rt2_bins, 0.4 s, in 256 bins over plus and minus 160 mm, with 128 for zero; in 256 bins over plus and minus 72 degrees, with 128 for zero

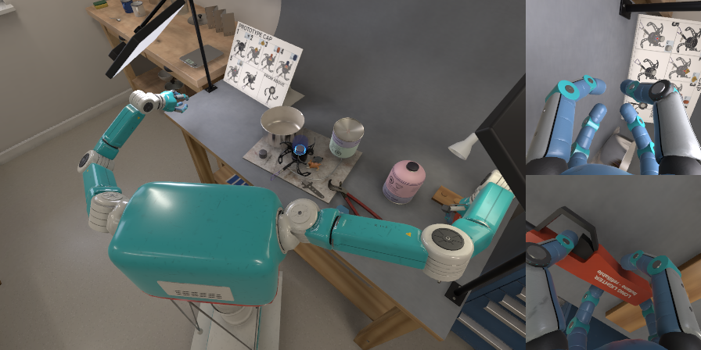R 169 -773 913, 1 1 -100, 79 -61 0, 89, tips 0 -53 123, 19 0 123, 0 49 123, -20 0 123. L 658 251 991, 75 -38 -54, 66 45 60, 26, tips 0 19 123, 20 0 123, 0 -20 123, -20 0 123. Base. Camera -300 -228 1737, 60 9 -79, 10 -99 -5

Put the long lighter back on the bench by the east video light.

0 127 124 106 128 128 128 105 128 128 128 128 128 128 128 128 128 128 128 128 128 128 128 128 128 128 202 128 128 128 128 128 128 128 128 128 128 128 128 128 128 128
